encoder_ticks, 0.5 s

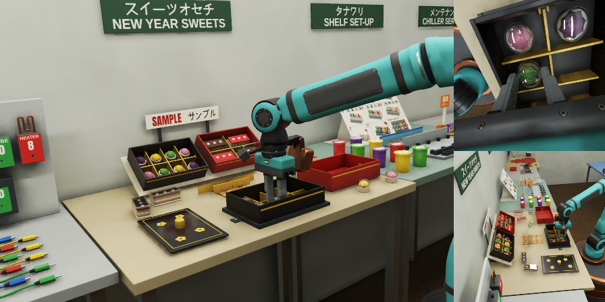R joints -44 -16 123 0 73 113, 361 293 882, 0 0 -100, 93 37 0, 37. Camera -618 602 1246, 96 -18 -22, -20 -98 -7
1543,1867,3447,2048,2876,3331,37

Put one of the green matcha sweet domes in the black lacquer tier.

1544,1867,3451,2048,2872,3330,52
